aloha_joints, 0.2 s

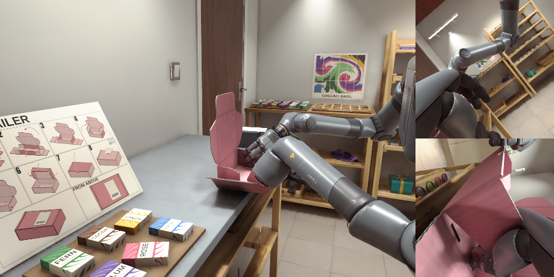R joints 15 48 -32 121 58 -38 -61, 571 -91 886, 70 15 -70, -6 99 15, 0, tips 17 35 124, 24 50 124, 6 50 122, -13 51 119. L joints 0 44 -17 129 102 -62 -58, 383 46 892, -1 -58 -82, 0 82 -58, 48, tips 17 -14 124, 26 -79 125, 6 -79 125, -15 -79 121. Torso joints 632. Base. Camera 209 938 1240, 45 -86 -24, -89 -46 -1
[-0.006, 0.766, -0.291, 2.250, 1.782, -1.080, -1.020, 0.50, 0.017, -0.014, 0.124, 0.026, -0.079, 0.125, 0.006, -0.079, 0.125, -0.015, -0.079, 0.121, 0.264, 0.844, -0.559, 2.104, 1.007, -0.667, -1.067, 0.00, 0.017, 0.035, 0.124, 0.024, 0.050, 0.124, 0.006, 0.050, 0.122, -0.013, 0.051, 0.119, 0.632, 0.000, 0.000, 0.000]

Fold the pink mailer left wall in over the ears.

[-0.011, 0.760, -0.311, 2.268, 1.733, -1.037, -0.983, 0.50, 0.017, -0.015, 0.123, 0.027, -0.078, 0.125, 0.006, -0.079, 0.125, -0.016, -0.079, 0.121, 0.294, 0.861, -0.569, 2.068, 1.107, -0.669, -1.122, 0.00, 0.023, 0.054, 0.117, 0.023, 0.041, 0.120, 0.006, 0.045, 0.119, -0.013, 0.050, 0.119, 0.632, 0.000, 0.000, 0.000]
